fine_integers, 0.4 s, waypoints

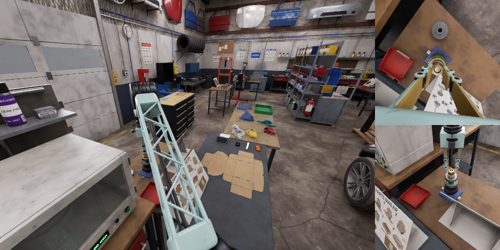R 766 -677 250, 0 0 -100, 53 -85 0, 35. Camera 16 126 989, 36 -83 -43, -92 -40 0
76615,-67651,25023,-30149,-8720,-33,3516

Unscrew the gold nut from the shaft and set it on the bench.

76694,-67702,25081,-25573,-18257,-8,2344
